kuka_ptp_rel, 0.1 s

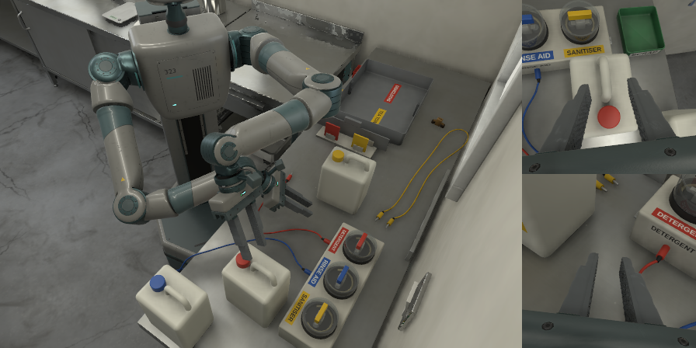R joints 60 8 -76 103 -138 58 25, 576 241 903, 32 70 -64, 91 -41 1, 28. L joints 100 10 -88 82 -111 91 107, 755 -5 1094, 50 10 -86, 53 -82 22, 48. Torso joints 692. Base. Camera 1197 -150 1899, -62 23 -75, 35 94 0

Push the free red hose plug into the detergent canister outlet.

R: PTP_REL {A1 0.87, A2 0.71, A3 -0.92, A4 0.16, A5 4.20, A6 -1.81, A7 -4.46}
L: PTP_REL {A1 -0.38, A2 0.04, A3 -0.10, A4 -0.39, A5 -0.13, A6 -0.37, A7 -0.26}
